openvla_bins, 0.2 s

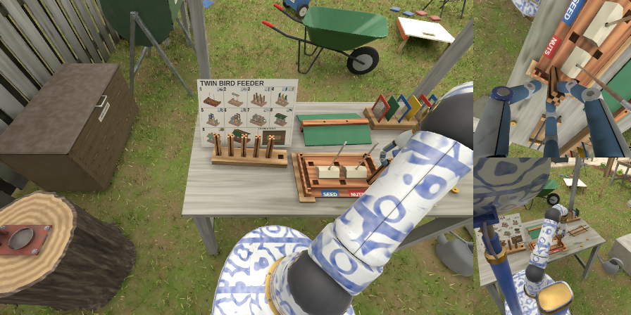R 540 21 747, -2 59 80, -2 -80 59, 27, tips 0 -28 147, 17 8 147, -16 6 146. Base. Head 0 54. Camera 1593, 0 -59 -81

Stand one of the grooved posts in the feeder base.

128 130 131 128 128 128 22 128 128 128 128 128 128 128 128 128 128 128 128 128 128
